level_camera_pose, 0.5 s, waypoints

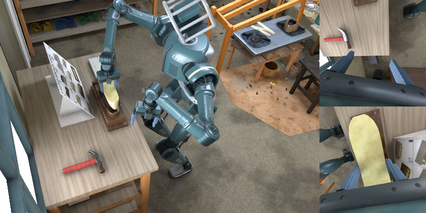R -189 1294 1194, 0 100 -1, -92 -1 -39, 66. L 3 1217 910, -19 98 -8, 98 19 5, 92. Base. Camera 1476, 5 77 64, 100 -7 0
R453824549500600499408499461066 L501804478481598492598519505092 B500500500

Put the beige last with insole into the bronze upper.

R452837548499600499408499461056
